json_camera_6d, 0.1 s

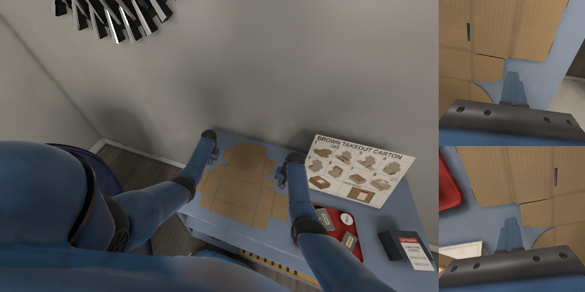R 326 202 920, 0 61 79, -94 -27 21, 0. L -49 95 1004, 0 62 79, -94 -27 21, 0. Base. Head 20 52. Camera 1701, 0 -62 -79
{"right": {"position": [0.326, 0.202, 0.920], "rotation": [-0.343, 0.741, -0.577, -0.939, -0.272, 0.210], "gripper": 0.000}, "left": {"position": [-0.049, 0.095, 1.004], "rotation": [-0.346, 0.737, -0.581, -0.938, -0.272, 0.215], "gripper": 0.000}, "base": [0.000, 0.000, 0.000], "head": [0.352, 0.908]}

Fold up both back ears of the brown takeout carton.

{"right": {"position": [0.324, 0.217, 0.940], "rotation": [-0.344, 0.742, -0.576, -0.939, -0.272, 0.209], "gripper": 0.000}, "left": {"position": [-0.050, 0.111, 1.023], "rotation": [-0.346, 0.738, -0.579, -0.938, -0.272, 0.214], "gripper": 0.000}, "base": [0.000, 0.000, 0.000], "head": [0.353, 0.908]}
